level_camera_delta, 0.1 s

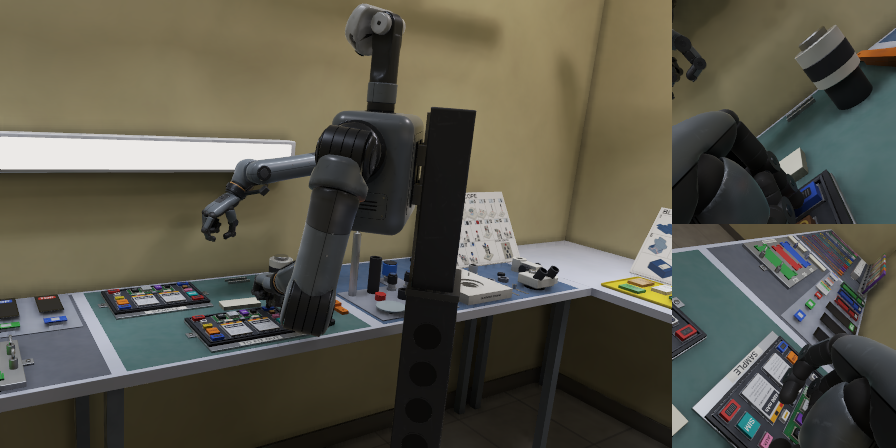R -306 415 1592, 0 100 0, -76 0 -65, 16, tips 17 24 107, 26 69 109, 6 44 74, -13 40 67. L -146 558 1479, -22 91 35, 49 41 -77, 0, tips 23 -44 81, 24 -49 124, 6 -44 75, -13 -40 67. Base. Camera 588, 2 21 98, 100 -8 0

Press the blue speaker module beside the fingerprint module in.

R498502502500500500501t500500500i501500500m500500500r500500500 L498488499497499499500t500500500i500502500m500500501r500500500 B500500500
